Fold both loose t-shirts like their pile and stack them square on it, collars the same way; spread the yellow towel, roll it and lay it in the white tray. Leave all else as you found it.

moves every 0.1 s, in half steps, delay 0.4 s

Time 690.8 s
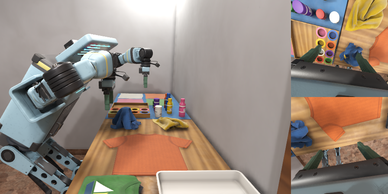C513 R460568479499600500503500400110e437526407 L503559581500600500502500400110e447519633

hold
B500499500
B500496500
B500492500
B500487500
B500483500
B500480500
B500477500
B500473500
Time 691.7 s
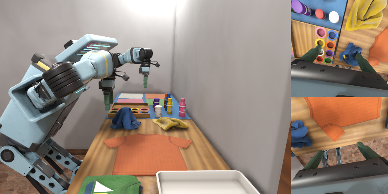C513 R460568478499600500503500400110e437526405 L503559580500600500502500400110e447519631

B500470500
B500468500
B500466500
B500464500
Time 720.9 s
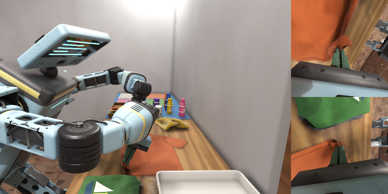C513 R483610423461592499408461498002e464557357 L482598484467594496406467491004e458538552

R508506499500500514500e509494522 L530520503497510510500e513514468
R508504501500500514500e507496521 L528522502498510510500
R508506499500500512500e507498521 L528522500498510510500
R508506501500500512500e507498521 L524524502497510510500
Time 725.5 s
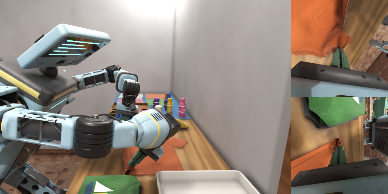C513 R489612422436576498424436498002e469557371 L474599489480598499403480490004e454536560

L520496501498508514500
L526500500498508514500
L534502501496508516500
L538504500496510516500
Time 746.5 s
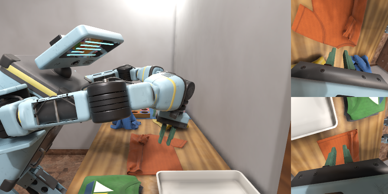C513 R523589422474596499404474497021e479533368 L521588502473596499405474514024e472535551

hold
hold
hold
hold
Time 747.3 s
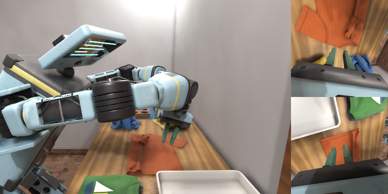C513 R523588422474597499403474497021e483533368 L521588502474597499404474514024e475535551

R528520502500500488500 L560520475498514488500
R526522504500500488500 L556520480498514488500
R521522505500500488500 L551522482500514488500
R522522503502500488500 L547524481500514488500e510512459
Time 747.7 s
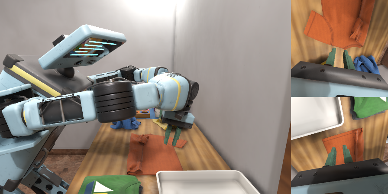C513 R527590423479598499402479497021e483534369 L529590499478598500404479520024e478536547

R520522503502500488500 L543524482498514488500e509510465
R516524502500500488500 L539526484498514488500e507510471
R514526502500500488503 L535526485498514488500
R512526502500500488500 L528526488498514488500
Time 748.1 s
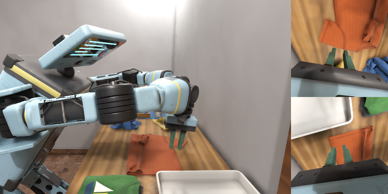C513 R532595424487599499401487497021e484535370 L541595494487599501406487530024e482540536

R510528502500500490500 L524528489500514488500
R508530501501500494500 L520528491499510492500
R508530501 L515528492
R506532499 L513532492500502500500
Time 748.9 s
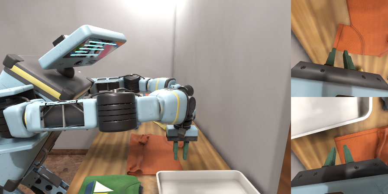C513 R537606424500600500400500497024e484540369 L553606489500600500411500546024e484546526

hold
L500500500
hold
hold
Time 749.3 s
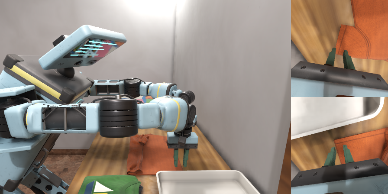C513 R538614425500600500400500497024e485544370 L554613488500600500412500547024e485551522

R500506500 L500504500
R500510500 L498510500
R498514500 L498514502500502500500
R498512500 L500514502
R498512500 L500514500
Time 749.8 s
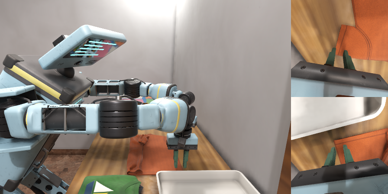C513 R538614424500600500400500497024e485544369 L554614488500600500412500547024e485552522

R498512500 L498514500
hold
R500504500500502500495 L498508500500500500495
L498508502
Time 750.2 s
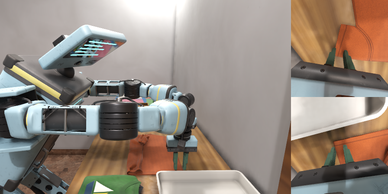C513 R537617424500600500400500497024e485546369 L554616488500600500412500548024e485553522

R498500500500500500494 L496508501500500502490
R496500499 L496508501
R498500500500500500495e498488500 L494508501502500502497
R498500500e498494498 L493508503
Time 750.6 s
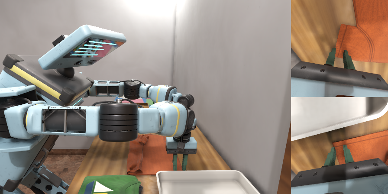C513 R537618424500600500400500498022e485547369 L554617488501600500412501548024e485554523

R498500500500500500497e498494498 L493508503500500500497
R496502499e499502496
R498498502500500500497e498496498 L495508503500500502497
R496502499e499502496 L495508503
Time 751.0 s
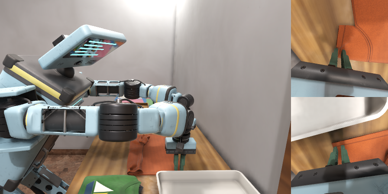C513 R536618424500600500400500498011e485546369 L553617488500600500412500548012e485554523

R496500499e499500496 L493508503
R496500499 L493508503
R496500499
hold
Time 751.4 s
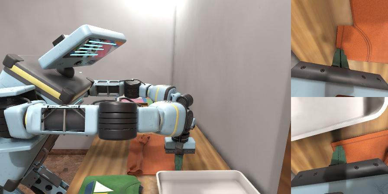C513 R536618424500600500400500498000e485545368 L553617489501600500412501548000e485553525

hold
hold
L496508501
hold
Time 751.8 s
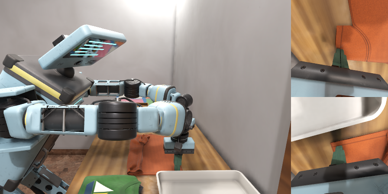C513 R535618424500600500400500498000e485545368 L552617489500600500412500548000e484553526

R502498502500500500506 L498504502500500500506
R502492502 L500496502
R502488500500500500506 L500490500500498502507
R502486498 L502484498
R502490498500500500506 L502486498500500500507
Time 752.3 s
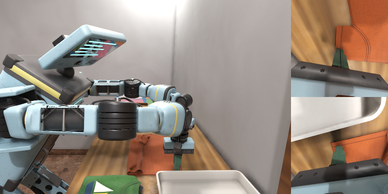C513 R535618424500600500400500498000e485545367 L552617489500600500412500548000e484553527

R502494500
L500498500
hold
R500500500500500500506 L500500498500500500507
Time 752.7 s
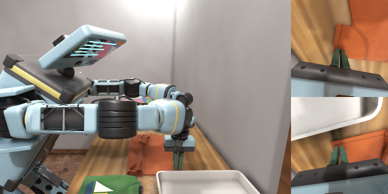C513 R535616424500600500400500498011e485544368 L552615489500600500412500548012e484552526

L500500498
R502500500
hold
R500502500500500500507 L502500500500500500507
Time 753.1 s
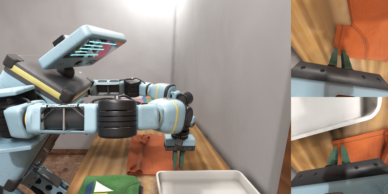C513 R535615424500600500400500498017e485544368 L552614489500600500412500548019e484552526

R500502500
R502500498
hold
R500500500500500500506 L500500500500500500507
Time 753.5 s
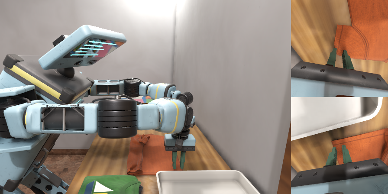C513 R535615424500600500400500497024e485544368 L552614489500600500412500548026e484552526

hold
R502500500 L500500498
R502500500
hold
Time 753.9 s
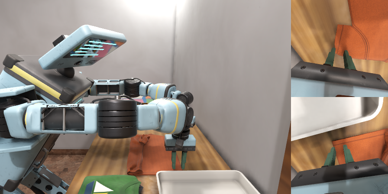C513 R536615424500600500400500497030e485544368 L552614489500600500412500548033e485552526

hold
R498506500 L498504502
R498510500 L498508502
R496512499 L495512503e501496504
R496512499 L495512503
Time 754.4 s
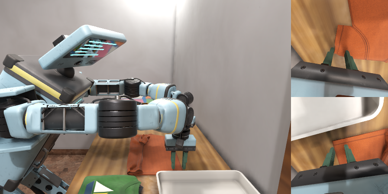C513 R536615424500600500400500497031e485544368 L552614489500600500412500548034e485552525

R498512500 L495510503
R498510500 L495512503
R498506500 L498508502
hold
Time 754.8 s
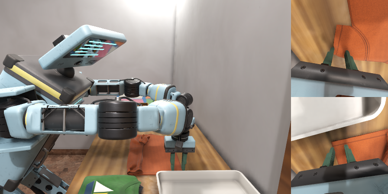C513 R535617424500600500400500497031e485545368 L552616489500600500412500548034e484552526

hold
hold
hold
hold
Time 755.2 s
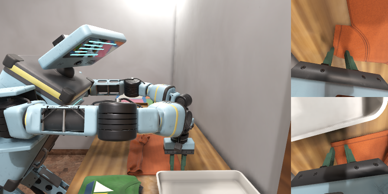C513 R535619424500600500400500498031e485546368 L551617489500600500412501548034e484552528

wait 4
R498504500500500500495 L498506502502500500494
R498504502500500500490 L496506501502500500490
R496502501 L495506503
R496504499500500500496 L495506503500500502494
R496504499
R496502499498500500495 L496506501500500502496
R496504499 L495506503
R496504501500500500497 L495506503500500500495
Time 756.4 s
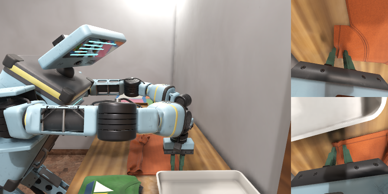C513 R534619424500600500400500498021e485546367 L551617490501600500412500548024e484552529

hold
R496504499500500500497 L496506501502500500497
R494504499 L495506503
L495506503
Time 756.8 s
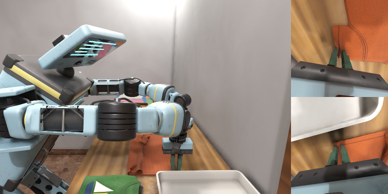C513 R533619424500600500400500498012e485545367 L550617490500600500412500548014e484552530

R496504499 L495506503
R496504499
R496504499500500500490 L498506502
hold
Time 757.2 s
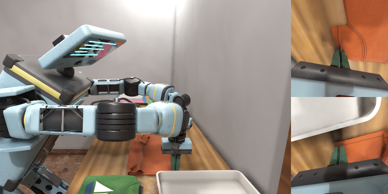C513 R532619424500600500400500498004e484545366 L549617490500600500412500548005e484551531

hold
hold
hold
hold
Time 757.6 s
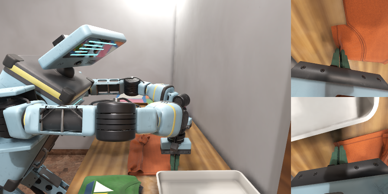C513 R532619424500600500400500498003e484545366 L549617491500600500412500548005e484551532

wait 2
R498500500501500496500 L492494501498496498500
R496496499500500490500 L486482502497492493500
R496492501500500488500 L482472501496488489500
R496490501500500488500 L482466499496488489500
R496490499500500488500 L480466499496488489500
R496490499500500488500 L478466499496488489500
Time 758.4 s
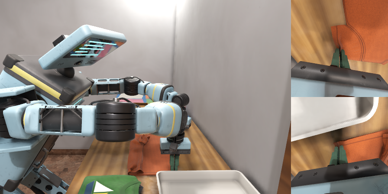C513 R531619424502600500400502498003e484545365 L548616491502600500411502546005e483550533

R496488499502500488500 L476464498496488489500
R496488499500500488500 L476464498496490489500e485470534
R494490499500500488500 L474466498496490489500e483470530
R494490499500500488500 L472468500497488491500
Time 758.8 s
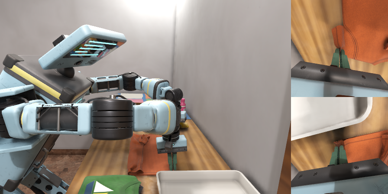C513 R530617424511599500401511498003e483542362 L543609491510599497408511537005e481545543

R494490499500500486500 L470470499497488491500
R496490499500500486500 L470474497496488489500
R496492499500500488500e493488491 L470476499496488489500
R494492499500500488500e495486495 L468480499496488489500
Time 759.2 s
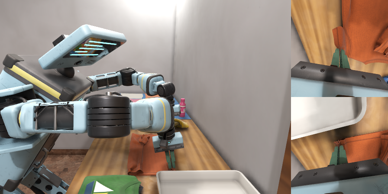C513 R529614424520598501402520498003e481540359 L538601491519598495406520529005e477539550

R492494499500500488500 L466484499496488489500
R494494499502500488500 L466488499496488489500
R494496499500500488500 L468494499497490491500
R494496499500500488500 L468498497497490491500e488490514
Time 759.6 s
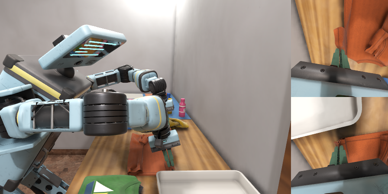C513 R528612424529596501404530498003e480538357 L531596490527596495406528520005e473535556

R494498499500500488500 L468504499496488489500e488492514
R494500499500500488500 L468506499496488489500e490498515
R494500499500500488500 L468512499495488491500e492500511
R494502499500500488500 L468516499497488491500
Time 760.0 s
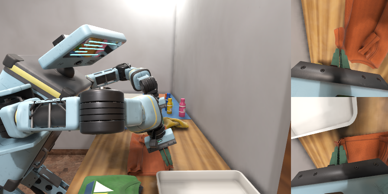C513 R527611424538592501408538498003e478536355 L524594490535594495407535511005e469533561

R496502499500500486500 L470518497498488490500
R496502499500500486500 L472520498496488489500
R494504499500500488500 L472526500496490489500
R494504499500500488500 L474526500496490489500
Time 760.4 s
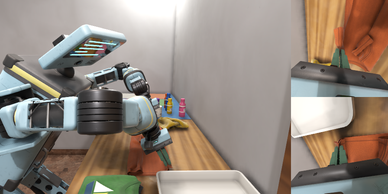C513 R525611424546589501411546498003e478536353 L517596490542590495409543501005e467532564

R496506499500500488500 L476526498496488489500
R496506499500500488500 L478526499498488490500
R496506499500500488500 L480528499498488490500
R498504500500500488500 L480528499495488491500
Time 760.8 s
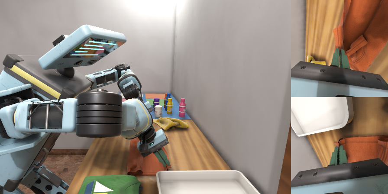C513 R524611423554584501416554498003e477537352 L510600490550586497414550493005e467534565

R498504500500500488500e502506500 L482524499496488489500
R498504500500500488500 L486520500498490490500
R498502500501500492500 L492514499499494494500
hold
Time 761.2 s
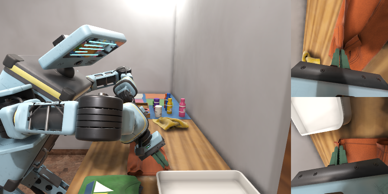C513 R523613423562579501421562498003e477539352 L506606490557582500419556483005e469539564

R500500500 L500500500
hold
hold
hold
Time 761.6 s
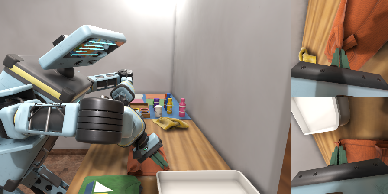C513 R523613423567574502426567498003e478540352 L503610489562579502424560477005e471543563

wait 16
R496500499 L496502499
R492502501 L492502499
R490502500 L490502498
R492502501500500500510 L490502498500500500505
R494502499500500500505
hold
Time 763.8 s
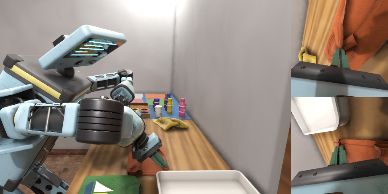C513 R522613423567574502426567498003e478541352 L503610489562579502423560478005e471543563

L498500500500500500497
Le501496496
L500500500500500500505
R500500500500500500508 L502500500500500500512
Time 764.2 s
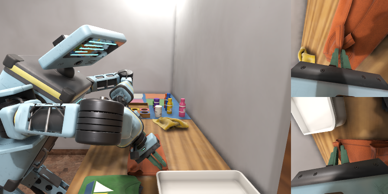C513 R520614423567574502426567498006e478541352 L501610489562579502423560478009e471544562

L500502502
hold
L498500500
R500500500500500500507 L498500500500500500508
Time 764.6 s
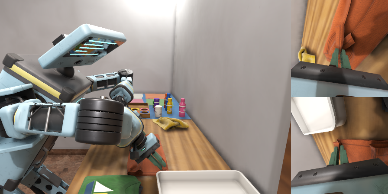C513 R521614423567574502426567498006e478541352 L501610489562579502424560478015e471543562

R498500500
L498500500
R490496500 L490496498
R482494499 L482492499
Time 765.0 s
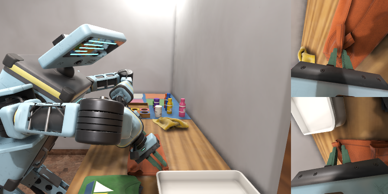C513 R520614423567574502426567498021e478541352 L501610489562579502424560478023e471543562

R480492499 L480490499
R480492499 L480490501
R480492501 L478492499
R480492499e498488502 L480492499e503488496
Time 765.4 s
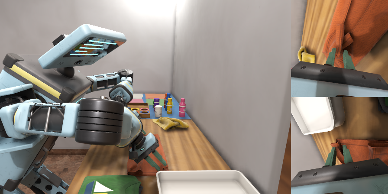C513 R519613423567574502426567498021e478541352 L499610489562579501423560478024e471543562

R478492499 L480492499
R478490499500500502500 L482490501500500502500
R478480497498500510500 L489482519500500510500
R475470494499500520500 L494474542501500518500
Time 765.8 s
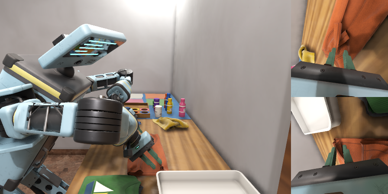C513 R515611423567574502426567498021e477540351 L494608489562579502423560478024e471542562

R473464494500500524500 L492470549499502520500
R473464494500500526500 L492470551499502520500
R473466492500500526500 L496470550501502522500
R473466492498500526500 L497472548501502522500
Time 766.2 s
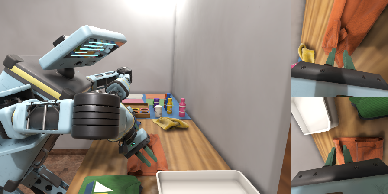C513 R510608422563578501422563498021e476537350 L491605492558582502421557478024e470540563

R473464492498500526500e483470491 L497472548501502522500e449488543
R473464492500500524500e483472491 L496472550501500520500e450488537
R473464492500500524500 L496470550501500520500
R475468492498500524500 L495474546501502520500
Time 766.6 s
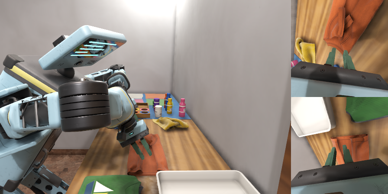C513 R504600421547588501412547498021e472531346 L490598503544590501412543479024e457536577

R484480496500500516500 L497484530500502512500
L500494510499500504500
R500500500
hold
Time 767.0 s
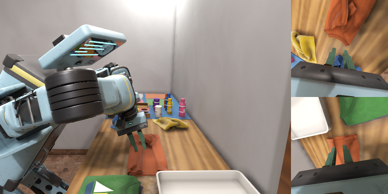C513 R498592419530595501405530498021e468525344 L489592513529596501406529480024e446534585

hold
B499503500
B498505500
B498505500
